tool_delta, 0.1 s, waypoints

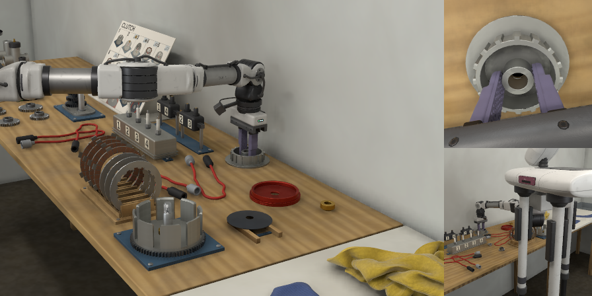R 78 623 1762, 0 100 1, -53 -1 85, 34. Base. Camera 648, 0 33 94, 100 -1 0

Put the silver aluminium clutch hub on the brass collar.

R500500496501500500490 B499500500
